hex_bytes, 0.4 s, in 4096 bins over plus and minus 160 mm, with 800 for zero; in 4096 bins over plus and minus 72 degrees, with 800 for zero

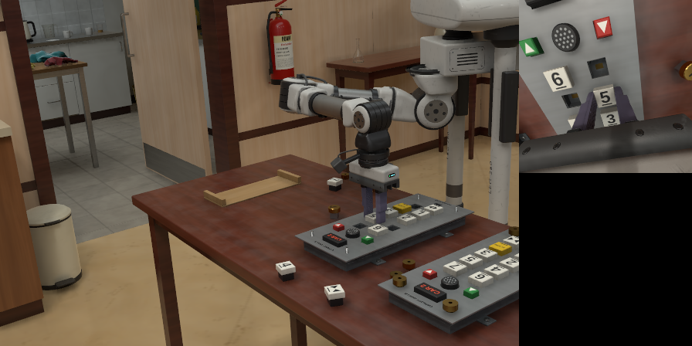R 214 539 1323, 0 100 1, -54 -1 84, 29. Base. Camera 585, -2 30 95, 100 8 0

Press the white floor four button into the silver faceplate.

7FF8017A1800800800991800800800
